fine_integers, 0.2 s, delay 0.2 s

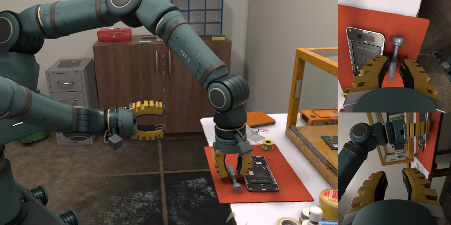R 514 289 138, 69 73 0, 0 0 -100, 31. L 684 357 31, 7 7 -100, -74 -67 -10, 22. Camera 1009 -213 447, -63 68 -38, 74 67 -2
51424,28863,13802,-14925,5931,-5918,3149,68372,35675,3140,-27899,12337,-625,2221

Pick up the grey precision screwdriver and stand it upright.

51430,28848,13803,-14920,5927,-5920,3056,68450,35700,1871,-27903,12376,-587,2058
